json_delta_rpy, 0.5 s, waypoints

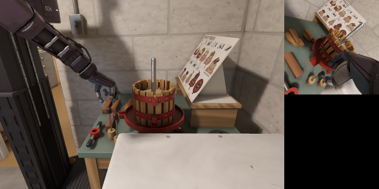R 363 -186 179, 0 0 -100, 96 29 0, 31, tips 12 18 104, 20 61 106, 5 61 105, -8 34 56, -18 33 50. Base. Camera 523 -737 423, -5 92 -38, 100 4 -3

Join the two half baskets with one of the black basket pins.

{"arm": {"position": {"x": -1.2, "y": 2.8, "z": -41.1}, "rotation": {"roll": -0.6, "pitch": -0.2, "yaw": 0.0}, "thumb": {"thumb_x": 0.1, "thumb_y": -0.3, "thumb_z": 0.1}, "index": {"index_x": 0.1, "index_y": 0.2, "index_z": 0.0}, "middle": {"middle_x": 0.0, "middle_y": 0.2, "middle_z": 0.1}, "ring": {"ring_x": 0.0, "ring_y": 0.0, "ring_z": 0.1}, "little": {"little_x": 0.1, "little_y": 0.0, "little_z": 0.1}}, "base": {"forward": 0.1, "left": -0.1, "turn_left": 0.0}}
